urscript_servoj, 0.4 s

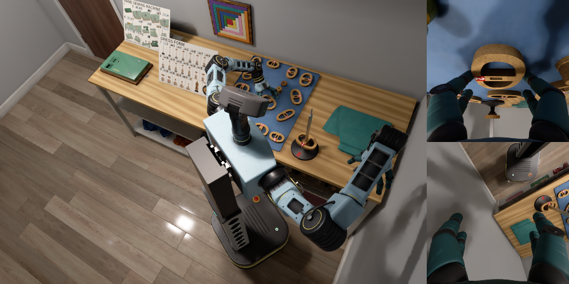R joints 15 134 11 108 -40 99 111, 333 -341 491, 0 0 -100, 0 100 0, 112, tips 19 -66 131, 19 66 131, -19 66 131, -19 -66 131. L joints 74 67 -117 66 -34 60 -28, 432 396 31, 3 -59 -81, 100 4 0, 75, tips 18 46 131, 19 -45 131, -19 -54 131, -19 54 131. Torso joints 759. Base. Camera -192 -544 1504, 13 51 -85, 86 -48 -16
servoj([0.2623, 2.3397, 0.1912, 1.8847, -0.6934, 1.7318, 1.9296]) # right
rq_move(0) # right
set_thumb([0.019, -0.066, 0.131]) # right
set_index([0.019, 0.066, 0.131]) # right
set_middle([-0.019, 0.066, 0.131]) # right
set_ring([-0.019, -0.066, 0.131]) # right
servoj([1.2957, 1.1776, -2.0360, 1.1553, -0.5972, 1.0406, -0.4815]) # left
rq_move(83) # left
set_thumb([0.018, 0.046, 0.131]) # left
set_index([0.019, -0.045, 0.131]) # left
set_middle([-0.019, -0.054, 0.131]) # left
set_ring([-0.019, 0.054, 0.131]) # left
set_torso([0.759])
set_base([0.000, 0.000, 0.0000])

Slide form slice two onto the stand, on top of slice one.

rq_move(122) # left
set_thumb([0.019, 0.038, 0.131]) # left
set_index([0.019, -0.028, 0.130]) # left
set_middle([-0.019, -0.053, 0.131]) # left
set_ring([-0.019, 0.053, 0.131]) # left
